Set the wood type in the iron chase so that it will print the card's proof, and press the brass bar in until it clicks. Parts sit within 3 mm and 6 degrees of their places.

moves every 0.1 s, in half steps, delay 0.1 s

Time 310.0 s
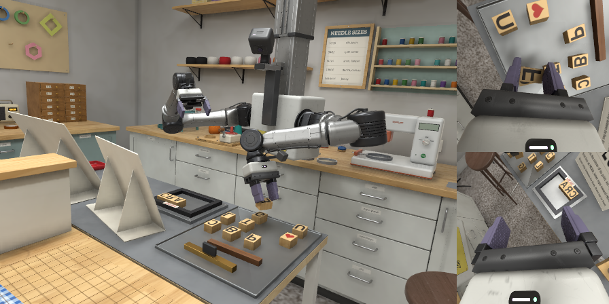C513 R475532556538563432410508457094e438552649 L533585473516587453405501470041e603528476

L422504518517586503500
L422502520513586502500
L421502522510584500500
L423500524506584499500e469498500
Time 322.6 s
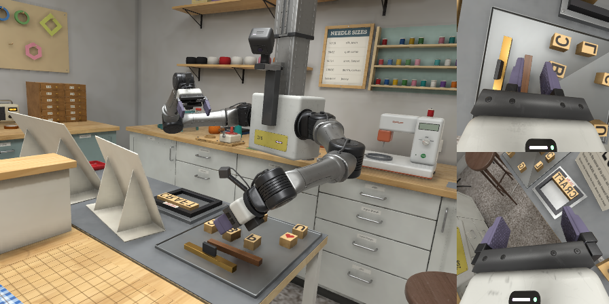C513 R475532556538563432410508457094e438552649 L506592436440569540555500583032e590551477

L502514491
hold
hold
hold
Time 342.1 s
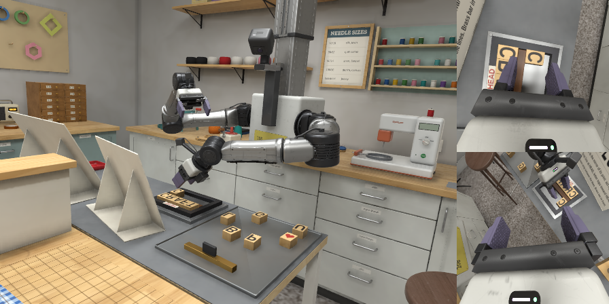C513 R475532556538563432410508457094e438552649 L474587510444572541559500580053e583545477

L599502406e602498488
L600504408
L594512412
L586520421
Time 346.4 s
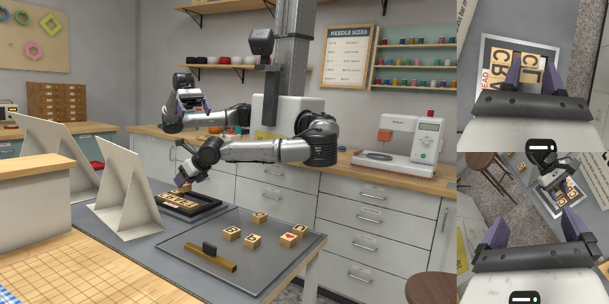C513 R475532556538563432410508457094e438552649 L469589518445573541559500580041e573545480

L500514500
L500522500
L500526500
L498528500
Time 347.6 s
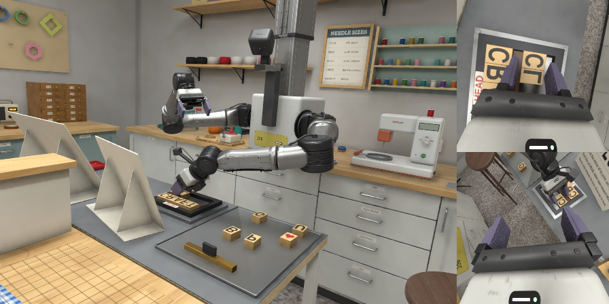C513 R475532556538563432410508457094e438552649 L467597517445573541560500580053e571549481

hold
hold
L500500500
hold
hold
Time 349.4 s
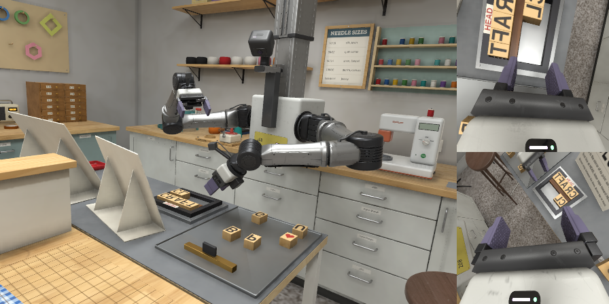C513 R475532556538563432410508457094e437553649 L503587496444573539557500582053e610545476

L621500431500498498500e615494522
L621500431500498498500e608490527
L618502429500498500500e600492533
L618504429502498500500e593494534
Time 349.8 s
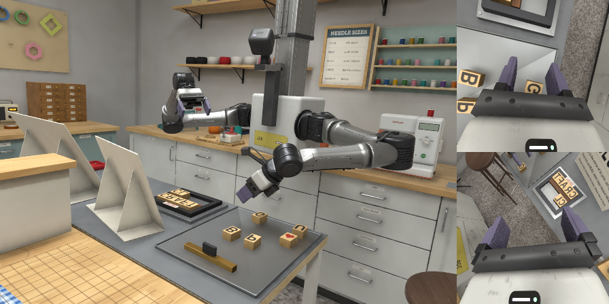C513 R475532556538563432410508457094e438552649 L528587481443573538556500583053e633543481

L619502431500496498500
L611510435
L600520441
L576526454500498500500
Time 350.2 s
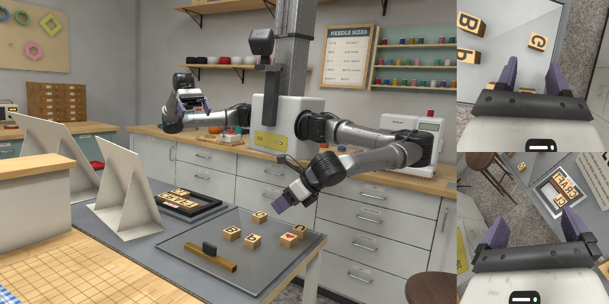C513 R475532556538563432410508457094e438552649 L551589468443574537554500584053e649542489

L549528470
L523522485
L507512494
L500506500
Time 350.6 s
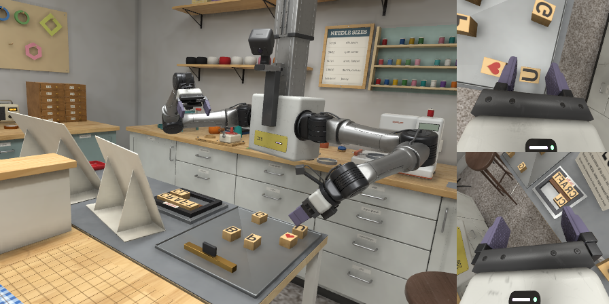C513 R475532556538563432410508457094e438552649 L558593464443574536553500585053e652542490

hold
hold
hold
L500504500
L500510500
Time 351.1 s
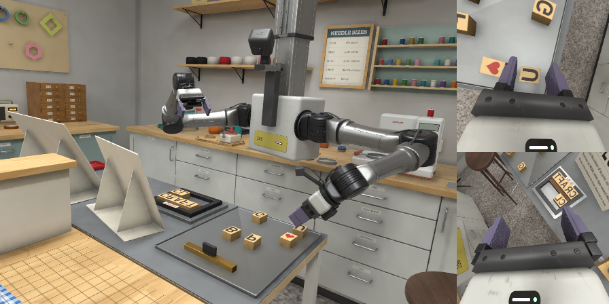C513 R475532556538563432410508457094e438552649 L558594464443574536553500584053e651542490

L500520500
L498524500500502500477
L498520502
L500512500500500500500
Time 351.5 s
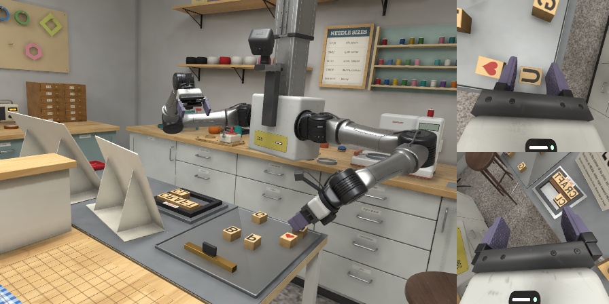C513 R475532556538563432410508457094e438552649 L558598464443574537554500584051e650543490

hold
hold
hold
L500496500
L500488500
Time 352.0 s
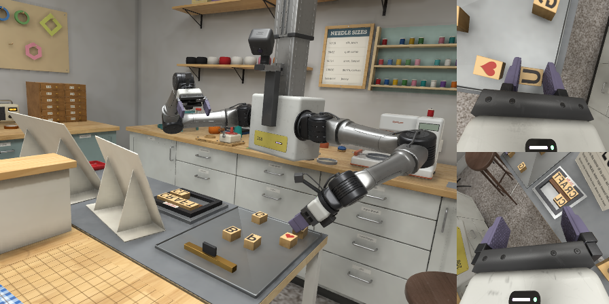C513 R475532556538563432410508457094e438552649 L558599464443574536554500584041e650543490

L498470500
L496454503
L482446512
L460448522
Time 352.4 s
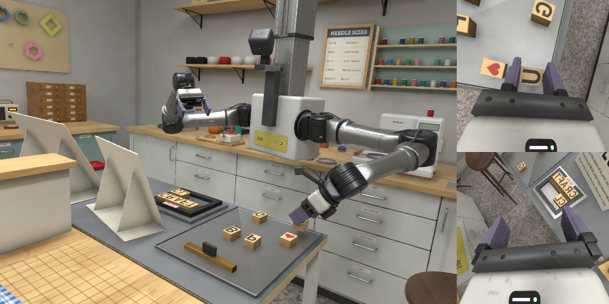C513 R475532556538563432410508457094e438552649 L557590465443574536554500584041e651542490

L429462541500502500500
L403478556500504500500
L385490568
L378496572500502500500e412506459
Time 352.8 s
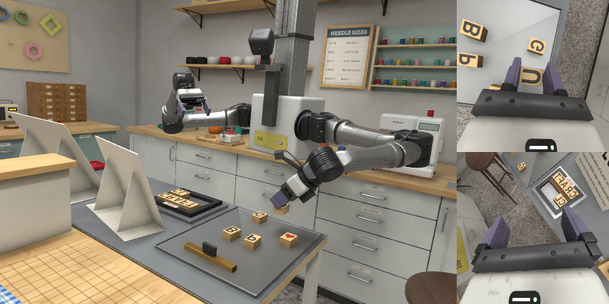C513 R475532556538563432410508457094e438552649 L538585475444574537555500583041e641543485

L376500574500502502500e402500461
L376498572500504502500
L376500572
L376500572500502500500
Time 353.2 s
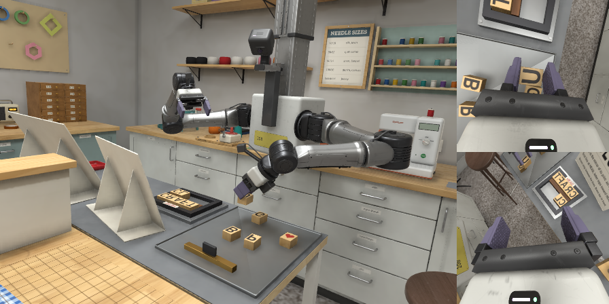C513 R475532556538563432410508457094e438552649 L513585491445574539557500582041e619543477

L376500574500502500500
L378500572500502500500e370498494
L381506569500502502500e376500503
L392512563500502502500e382498510
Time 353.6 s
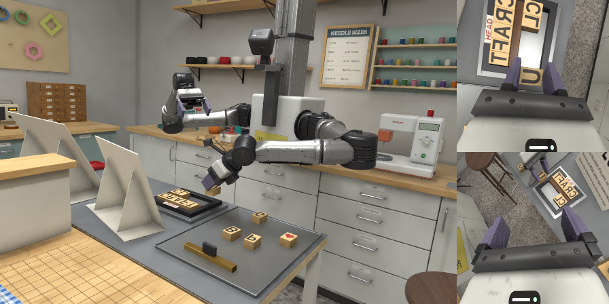C513 R475532556538563432410508457094e438552649 L487585506446574540559500581041e593544476

L418518547500502500500e411504514
L445518532
L472510514
L493514504
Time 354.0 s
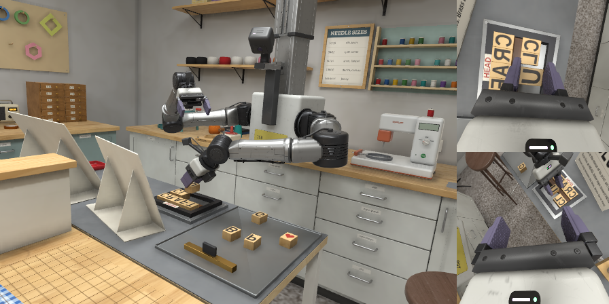C513 R475532556538563432410508457094e438551649 L475588513446574541560500580041e580544478

hold
hold
hold
hold
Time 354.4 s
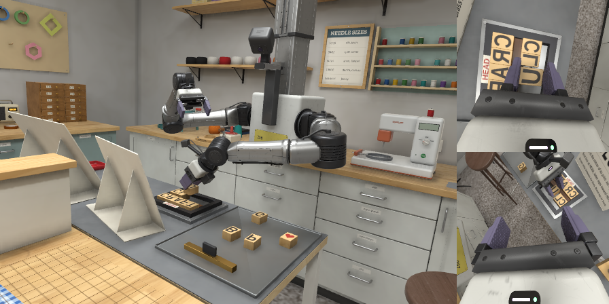C513 R475532556538563432410508457094e438552649 L474589513446574540559500580041e579545478

L500502500
L500506500
L500514500
L500522500
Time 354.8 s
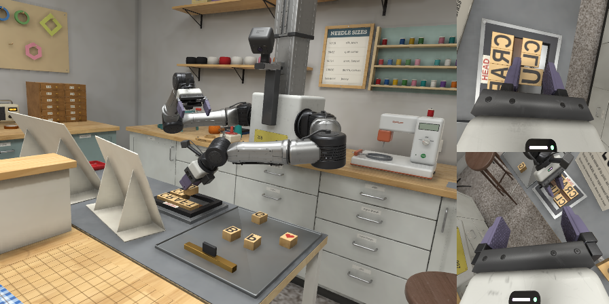C513 R475532556538563432410508457094e438552649 L474590513446574540559500580041e579546478

L500528500
L498528500
L496522499
L491516498
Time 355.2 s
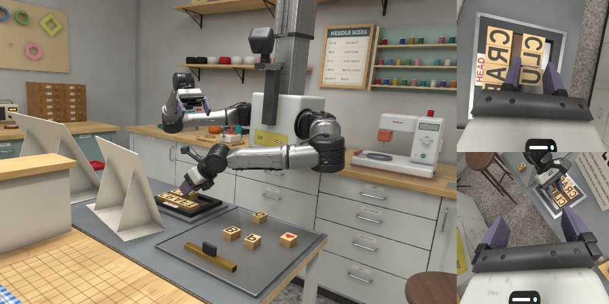C513 R475532556538563432410508457094e438552649 L474596513446574540560500580041e578549479

L491510498
L494504499500500500512
hold
hold
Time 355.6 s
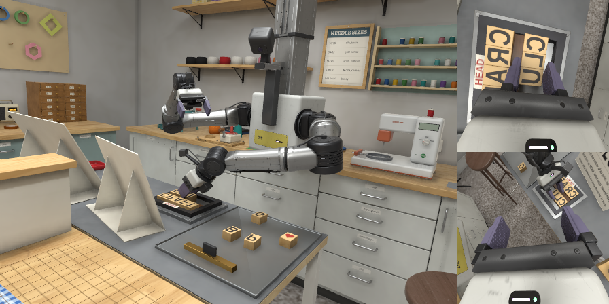C513 R475532556538563432410508457094e438552649 L473597513446574541560499580041e577549479

hold
L498500498
hold
hold
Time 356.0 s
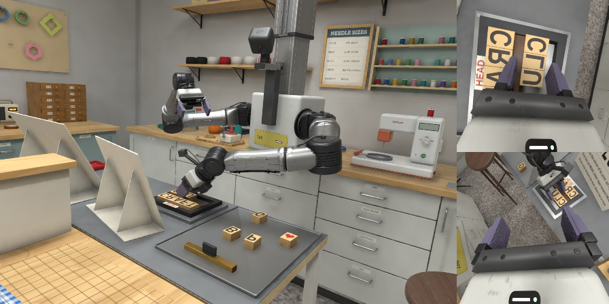C513 R475532556538563432410508457094e438552649 L473597513446574540560500580053e577549479

hold
L500496500
L500490500
L500478500
L503468495
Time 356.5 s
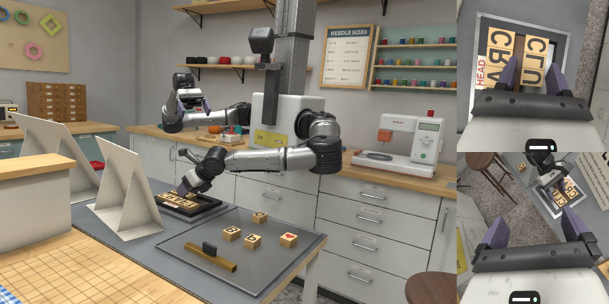C513 R475532556538563432410508457094e438552649 L473595513446574540560500580053e577548479

L514464479
L527466460500502502500
L545474430500504502500
L562486402502506502500
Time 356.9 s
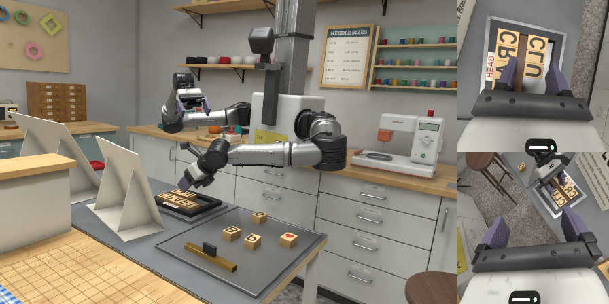C513 R475532556538563432410508457094e438552649 L475589509446574541560500580053e581546478

L572494383502506502500e574506491
L575500379502506502500e566506495
L577500378500506502500e556504497
L577502378500506502500e547502499
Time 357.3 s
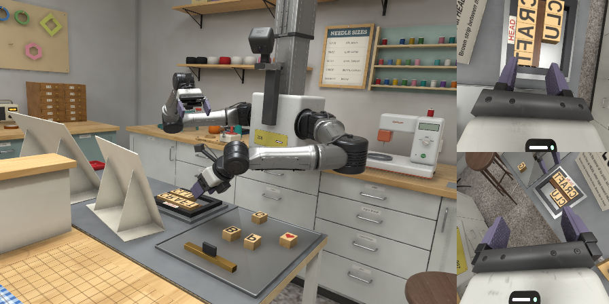C513 R475532556538563432410508457094e438552649 L491587483447572544564500577053e598548476

L574510381502506502500
L568518390502506502500
L552526416
L534528446500504500500
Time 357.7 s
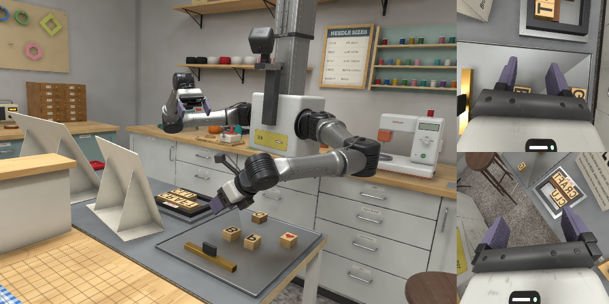C513 R475532556538563432410508457094e438552649 L506589459447571547567500574053e602550476

L515524474
L504516491
L500506498
hold
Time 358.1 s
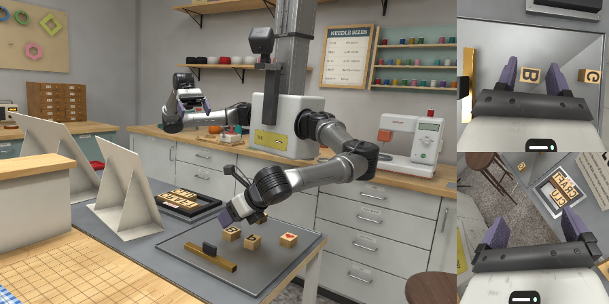C513 R475532556538563432410508457094e438552649 L509594454448571548568500573053e601551476

hold
L500504500
L500510500
L500520502
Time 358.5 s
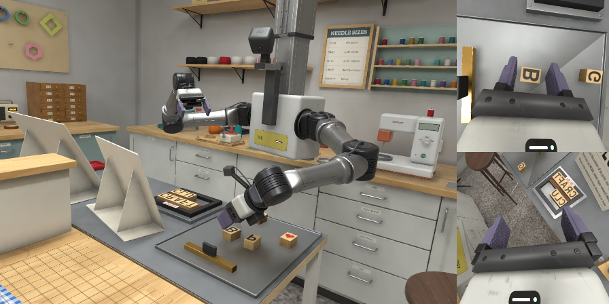C513 R475532556538563432410508457094e438552649 L509594454448571548568500574053e601552476

L500526502500500500477
L500522500
L498510500
hold
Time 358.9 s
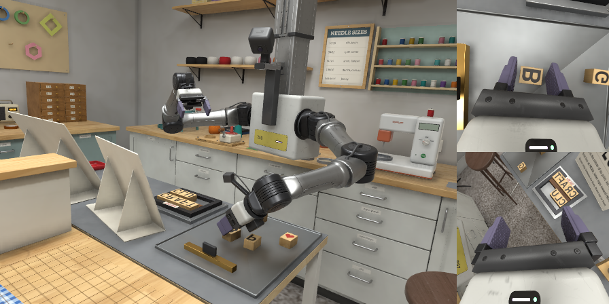C513 R475532556538563432410508457094e438552649 L509598454448571548568500573051e601553476

L500502500
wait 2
L502496500
L502490500
L500472500
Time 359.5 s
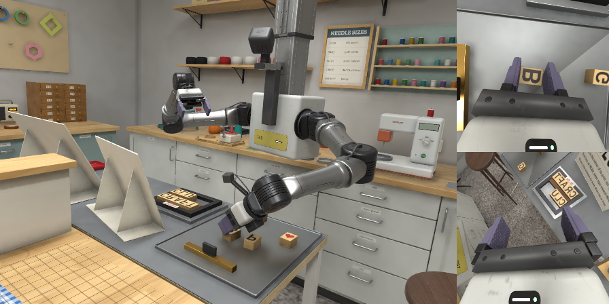C513 R475532556538563432410508457094e438552649 L509598454448571548568500574041e601553476

L496458503
L491448514
L484448532500498500500
L470458561500496500500
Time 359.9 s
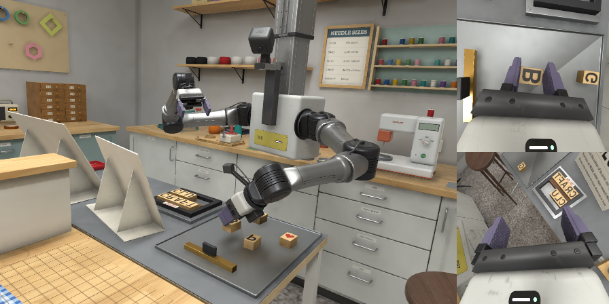C513 R475532556538563432410508457094e438552649 L508589456448571548568500574041e603549476

L454474587500494500500e502484498
L442488608500494502500e494490499
L438496615500494502500e484490499
L436500619500494500500
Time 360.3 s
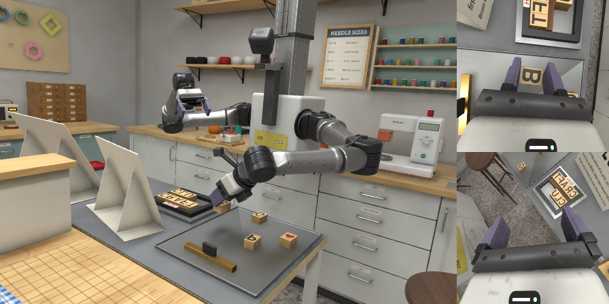C513 R475532556538563432410508457094e438552649 L498585475446571545564500577041e601547476

L436502619502494500500
L441506614502494500500
L447512603500494500500
L461516577
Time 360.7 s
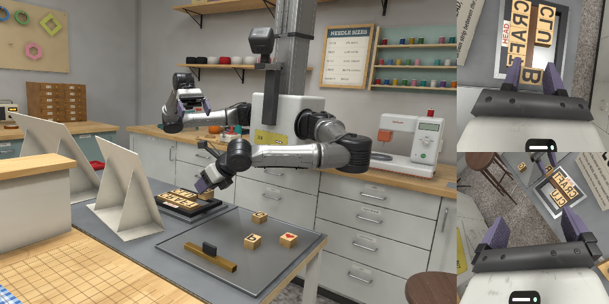C513 R475532556538563432410508457094e438552649 L486586499444571543561500579041e592546476

L473518550500498502500
L488514523
L497508507
hold
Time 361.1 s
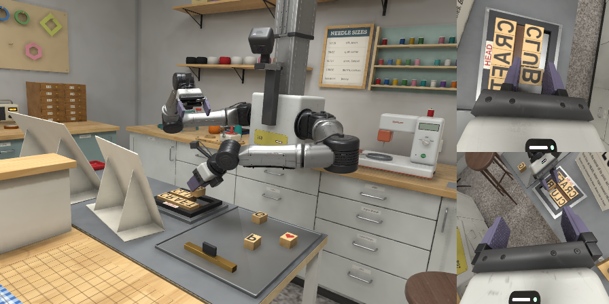C513 R475532556538563432410508457094e438552649 L481589508443571542560500580041e588547477

hold
hold
L500502500
L500506500
L500514500
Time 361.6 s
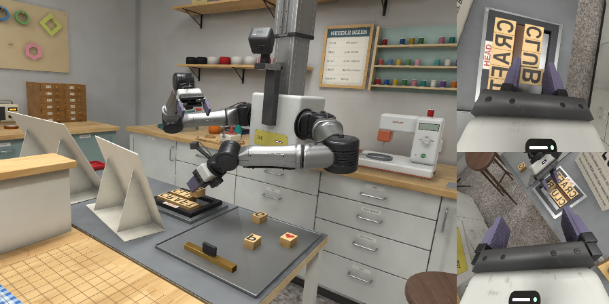C513 R475532556538563432410508457094e438552649 L481589508443571542560500580041e588548477

L498520500
L498526500
L500526500
L496522499
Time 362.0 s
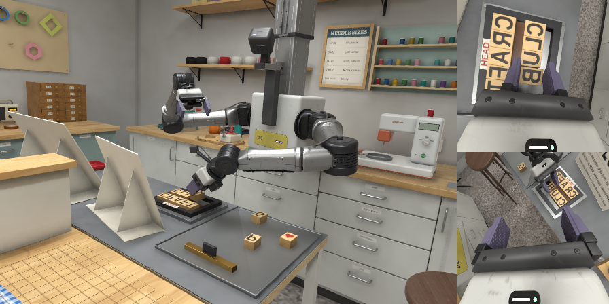C513 R475532556538563432410508457094e438552649 L481594508443571542560500580041e587550477

L492516500
L492510500
L493504497500500500512
hold
